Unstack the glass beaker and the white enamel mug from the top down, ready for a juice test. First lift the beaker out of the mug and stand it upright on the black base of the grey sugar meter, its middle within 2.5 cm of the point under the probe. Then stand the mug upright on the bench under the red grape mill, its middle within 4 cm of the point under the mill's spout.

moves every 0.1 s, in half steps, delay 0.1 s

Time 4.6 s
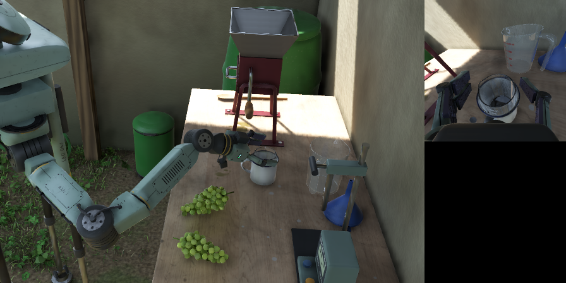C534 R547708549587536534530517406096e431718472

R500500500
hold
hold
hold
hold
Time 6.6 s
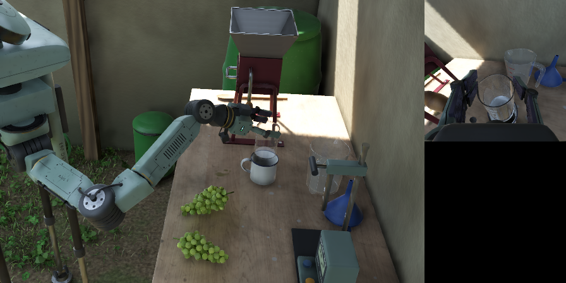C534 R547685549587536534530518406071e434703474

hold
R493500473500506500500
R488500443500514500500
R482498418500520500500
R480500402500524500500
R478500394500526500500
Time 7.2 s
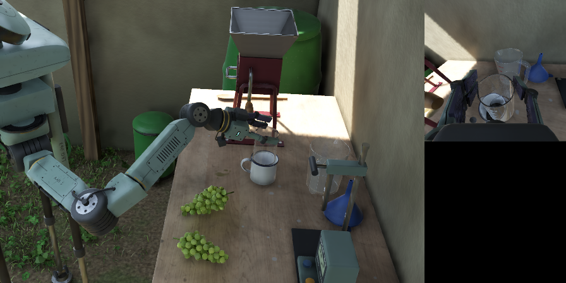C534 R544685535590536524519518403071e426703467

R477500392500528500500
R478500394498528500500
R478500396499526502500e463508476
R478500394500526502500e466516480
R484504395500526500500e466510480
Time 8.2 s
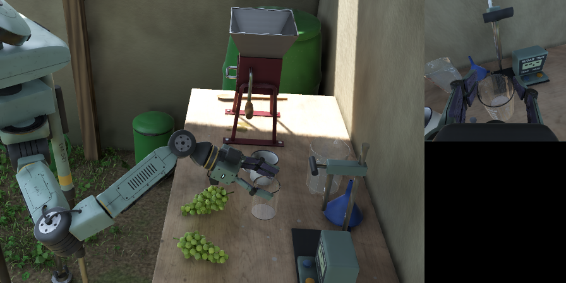C534 R541691485592537485477518404071e412708457

R578560481e543526531
R575540486
R573524486
R573508486
R571502486
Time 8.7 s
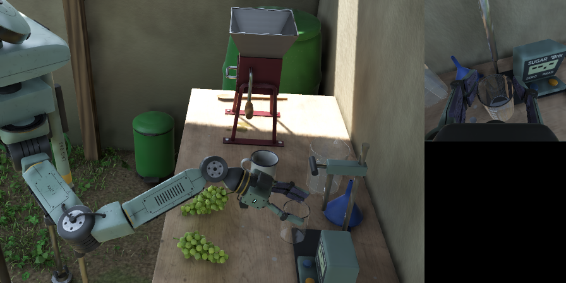C534 R562705478591537484476518405071e423712465

R559502489
R542504494
R522510499
R509516502
R502512501
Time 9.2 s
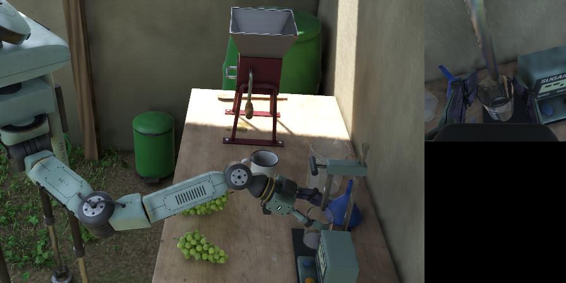C534 R575706475592537484476518405071e433708473

hold
hold
R500504500500500500512
hold
hold
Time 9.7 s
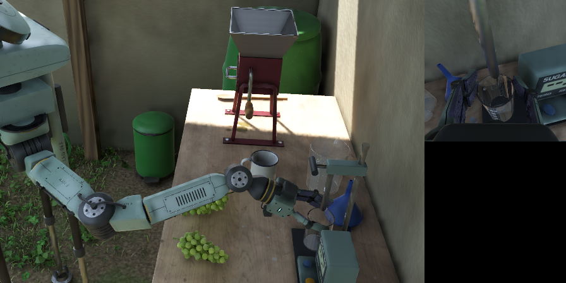C534 R576708475592536484476517404071e433709473

hold
hold
hold
R488494503
R465484509
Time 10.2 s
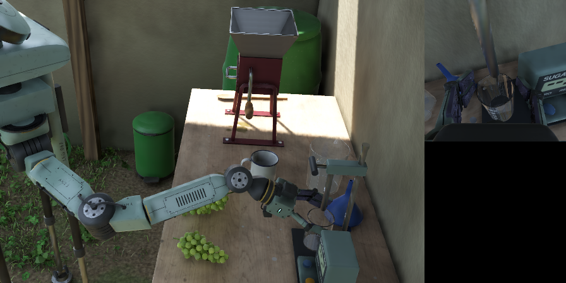C534 R575708475592536484476517404083e432709472

R443478512e463510466
R428474518e455512462
R423472523500500502500e452508463
R422472528
R426476543499496502525
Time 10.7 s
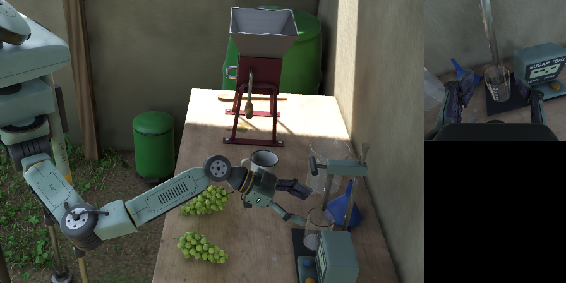C534 R558701480592536484476518405083e420711462

R435486563497492505500
R450496582496490507500
R463506598494488510500e510494506
R474510603494486510500e519490512
R477512607494486508500e527486518
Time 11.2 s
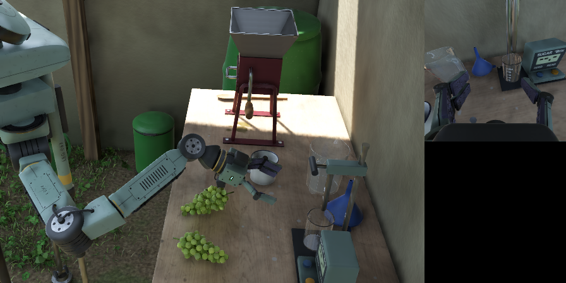C534 R544699497591540489482513403104e417710460

R477510605494486508500e527484518
R475512607492484508500e530484521
R476514603492486508500e533486525
R477510605494486508500e539484532
R479510596494488508500
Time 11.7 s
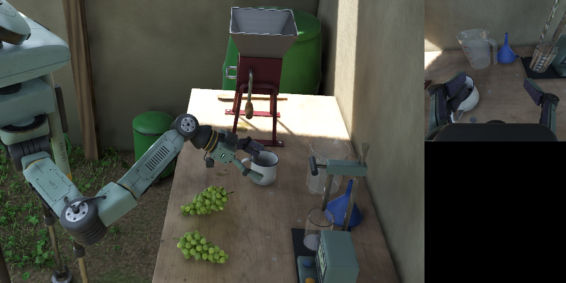C534 R538702526589546498495506400108e425706466

R482510585493488506500
R486506567495490503500
R490504544499494502500
R494502526499496502500
hold
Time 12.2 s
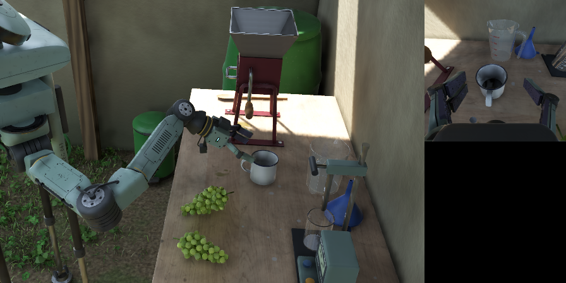C534 R533704548587550504504501400108e434701473

hold
hold
hold
R513520501
R527542501
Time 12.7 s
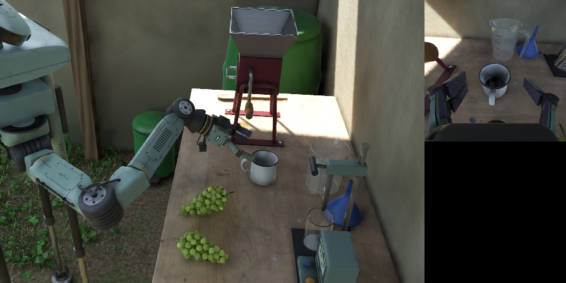C534 R534706548586550504504500400108e434702474

R542562502502500500500e512540514
R546566503e512546516
R540558502
R532542502
R525528502
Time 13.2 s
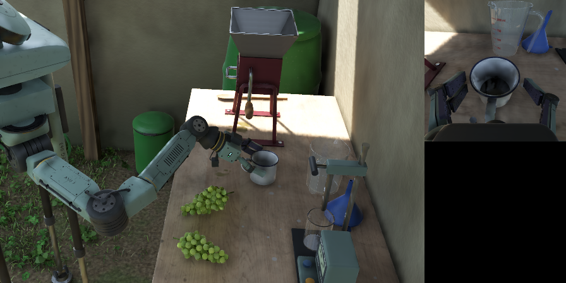C534 R544720549586550504504501400108e436710477

R521520501
R513510501
hold
hold
R500498498500500498462
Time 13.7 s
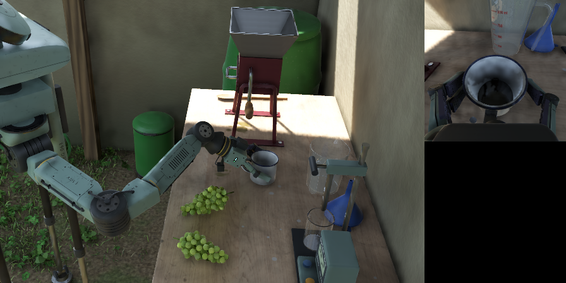C534 R548724549586550504505501400108e438712479

hold
hold
hold
hold
hold
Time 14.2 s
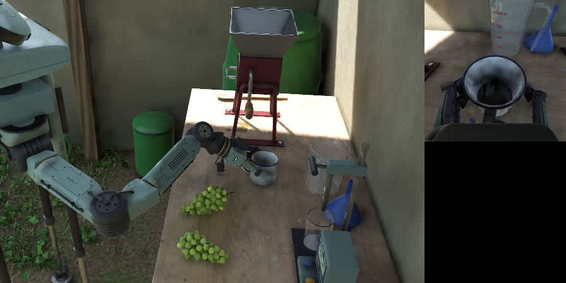C534 R548724549587549504505501400081e438712478

hold
hold
hold
hold
R498498500
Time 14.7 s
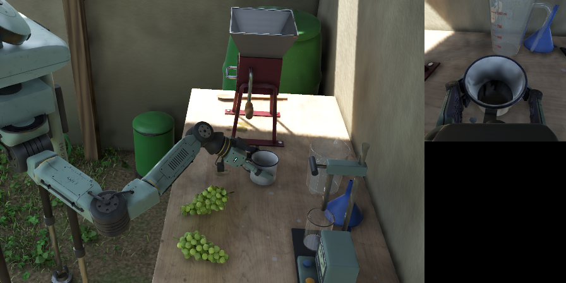C534 R548724549587549504505501400080e438712478

R490486502
R484472502
R484470500
R488476501
R494488501
